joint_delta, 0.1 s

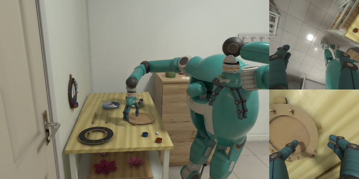R joints 53 76 -52 114 79 -82 26, 400 -320 45, -1 0 -100, 92 39 -1, 82, tips 0 -52 145, 12 49 146, -12 45 147. L joints 98 103 -60 128 -61 99 -38, 308 321 314, -1 0 -100, 0 -100 0, 126, tips 0 75 145, 12 -74 147, -12 -74 147. Torso joints 473. Base. Camera 975 855 619, -43 -86 -28, -89 45 0

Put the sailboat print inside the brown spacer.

R503546521501537496415525t500489501i500512500m500516500 L500499500500500500501500 B500500500
